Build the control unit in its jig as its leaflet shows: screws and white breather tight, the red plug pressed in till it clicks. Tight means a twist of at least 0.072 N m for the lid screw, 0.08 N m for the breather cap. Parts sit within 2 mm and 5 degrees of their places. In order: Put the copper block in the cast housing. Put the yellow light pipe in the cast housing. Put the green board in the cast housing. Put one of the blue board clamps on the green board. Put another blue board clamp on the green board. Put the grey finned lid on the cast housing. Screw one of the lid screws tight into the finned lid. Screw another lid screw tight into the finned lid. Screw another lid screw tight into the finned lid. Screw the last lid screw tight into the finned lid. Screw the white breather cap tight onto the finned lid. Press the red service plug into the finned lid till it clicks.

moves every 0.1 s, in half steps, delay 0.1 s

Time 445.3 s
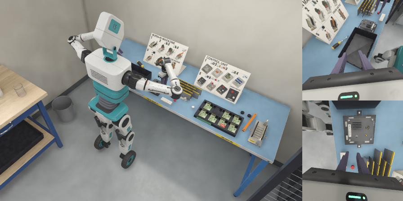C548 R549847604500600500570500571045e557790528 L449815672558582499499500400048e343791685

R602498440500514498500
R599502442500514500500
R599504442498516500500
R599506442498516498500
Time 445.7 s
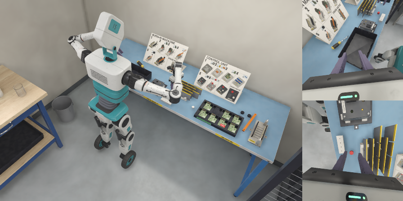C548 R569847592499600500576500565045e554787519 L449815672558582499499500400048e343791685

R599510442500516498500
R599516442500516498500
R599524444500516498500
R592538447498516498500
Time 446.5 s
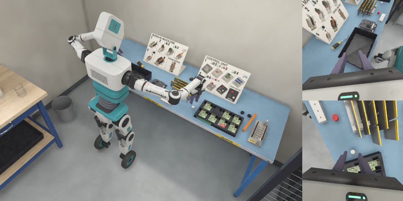C548 R608859568499600500589501546045e554789518 L449815672558582499499500400048e343791685

hold
R500500502
hold
hold
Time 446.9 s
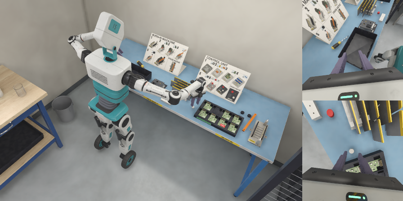C548 R610864567500600500590500544045e554789518 L449815672558582499499500400048e343791685

hold
R496512501
R491526503
R491530503
R496528501
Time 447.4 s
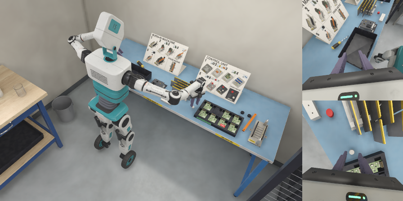C548 R609866568500600500590500544045e554790518 L449815672558582499499500400048e343791685

R498524500
R500518500
R500516500
R500514500
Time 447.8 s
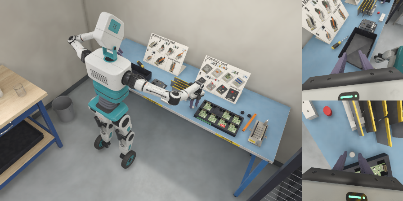C548 R609872568500600500590500544045e554791518 L449815672557582499499500400048e343791685

R500508500
hold
hold
R500500500498500500460
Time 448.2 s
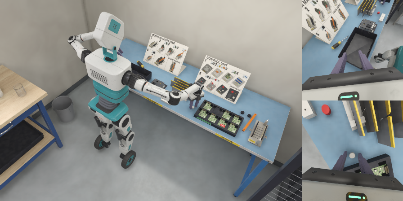C548 R609874568500600500590500544045e554791519 L449815672557582499499500400048e343791685

R500500500498500500460
R500500500500500500460
hold
R500500500500500500467
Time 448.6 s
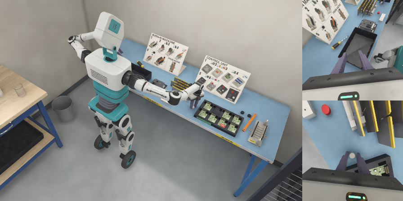C548 R609874568500600500590500544023e554792519 L449815672557582499499500400048e343791685

hold
R500500500
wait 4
R496480499500494500500
R486460502500482500500
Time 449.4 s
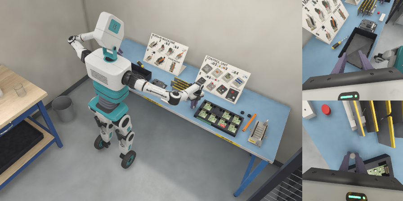C548 R608873568500600499590500544021e554792519 L449815672557582499499500400048e343791685

R454450506500456500500
R421450511500432500500
R401460511500422502500
R392474512499420504500
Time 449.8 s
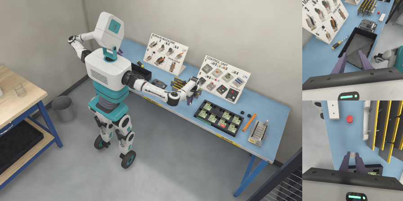C548 R596862570502600500566499575021e551786512 L449815672557582499499500400048e343791685

R390484515499420504500
R391486522500422502500
R393486530500422502500
R397486541499420504500
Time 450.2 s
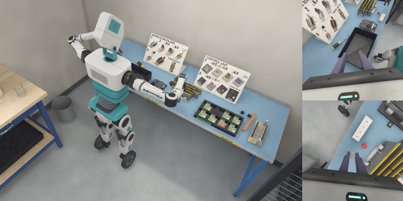C548 R572858574502600500512500599021e546780504 L449815672557582499499500400048e343791685

R405486557499420504500
R413486568500420502500
R424486578500420502500e542542572
R432486588500420502500e543542593
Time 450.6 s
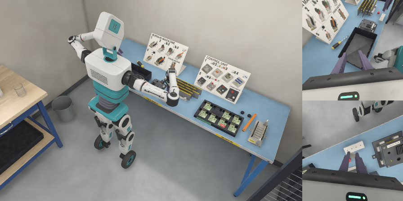C548 R550855589501600500446500584021e552787514 L449815672557582499499500400048e343791685

R441488593500420500500e539540604
R447492596500422500500e531538615
R450498599500422500500
R451506593500424500500
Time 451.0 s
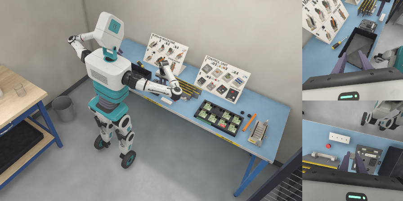C548 R540853608501600500410501544021e558793532 L449815672557582499499500400048e343791685

R463520573502436500500
R478530547502452500500
R490522523502474500500
R497508506
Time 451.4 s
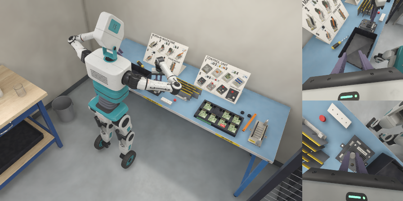C548 R532857622501600499400501501021e559799552 L449815672557582499499500400048e343791685

hold
hold
R498506500
R498512498
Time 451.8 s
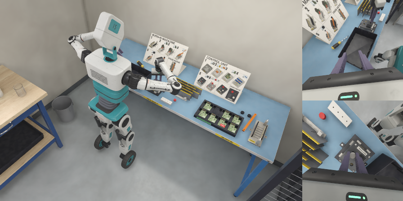C548 R532858622501600500400501500021e559799552 L449815672558582499499500400048e343791685

R498514498500500502500
R498514498
R500512500
R500510500
